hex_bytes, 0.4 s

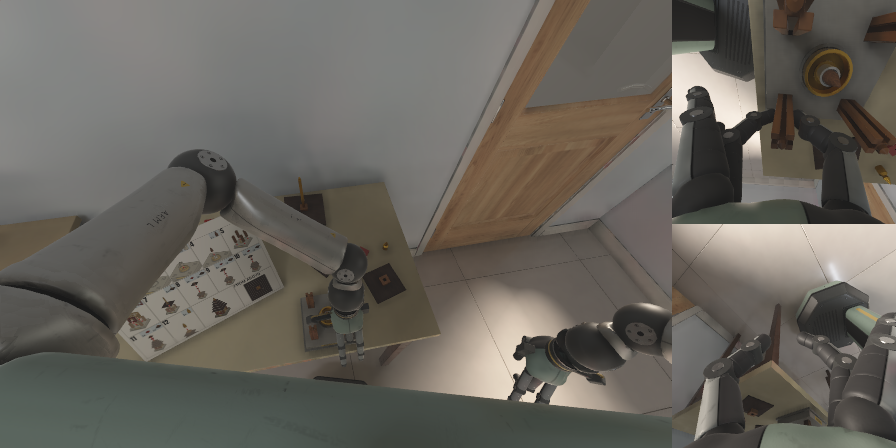R 436 736 97, -1 100 0, -37 0 -93, 30, tips 0 -25 145, 23 101 131, 0 23 146, -23 100 131. L 27 773 200, 3 100 -3, -15 3 99, 13, tips 0 16 144, 23 -87 141, 0 -15 146, -23 -81 144. Base. Camera 849, 0 82 57, 100 0 0

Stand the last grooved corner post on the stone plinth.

800800800800800800C4A8008008008008008008008008008008008007FE80181F7E78017E4FF3800871844800800800800750871800800800800800800
